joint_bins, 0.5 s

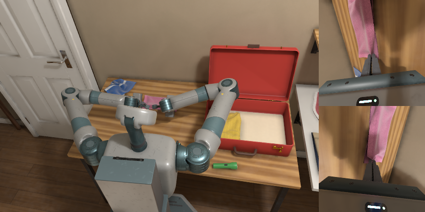R joints 95 23 -104 128 47 -93 23, 599 -65 796, 67 -5 -74, 74 -6 67, 2. L joints 91 40 -102 131 40 -81 4, 620 147 786, 67 -5 -74, -74 6 -67, 3. Torso joints 523. Base. Camera -574 -287 2050, 67 18 -72, 15 -98 -11

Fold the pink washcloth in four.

129 129 129 124 129 131 124 26 129 127 129 124 130 129 125 29 128 128 128 128
